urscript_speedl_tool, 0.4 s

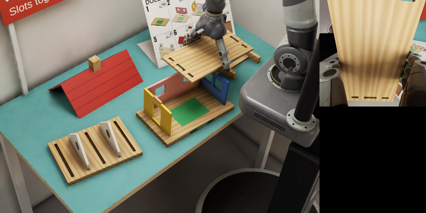R 225 1230 1484, -1 100 1, -64 -1 77, 152, tips 0 -98 172, 30 95 175, 0 95 175, -30 95 175. Camera 1443, 2 72 70, 100 -3 0

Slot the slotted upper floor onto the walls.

speedl(in_tool([0.231, -0.054, 0.021, 0.00, 0.00, 0.05]), a=5)
rq_move(0)
set_thumb([0.000, 0.000, 0.000])
set_index([0.000, 0.000, 0.000])
set_middle([0.000, 0.000, 0.000])
set_ring([0.000, 0.000, 0.000])
